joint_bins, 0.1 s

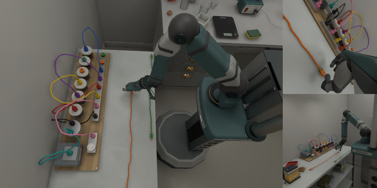R joints 17 47 132 -41 -26, 484 -133 33, 4 -29 -96, 100 5 3, 16, tips 17 25 106, 17 68 108, 7 43 74. Torso joints 747. Base. Camera 477 358 994, -5 -44 -90, -100 -1 6

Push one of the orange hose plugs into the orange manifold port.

128 137 124 121 126 42 128 128 128 128 128 128 128 128 128 128 128 128 128
